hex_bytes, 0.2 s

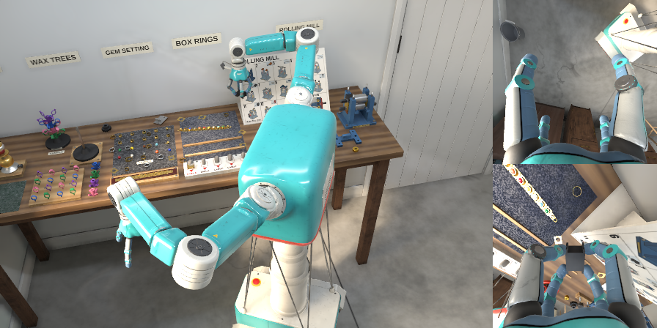R -80 1081 1682, 0 100 -1, 99 0 17, 35, tips 0 -24 122, 25 0 122, 0 25 122, -24 0 122. L -360 1025 805, -1 100 0, 31 0 95, 126, tips 0 73 123, 73 0 123, 0 -73 123, -73 0 123. Base. Camera 1252, -3 67 74, 100 5 0

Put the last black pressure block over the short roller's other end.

8077F3805800800800D5A80080080080080080080080080080080080081080080580080080000080080080080080080080080080080080080078A8067EB
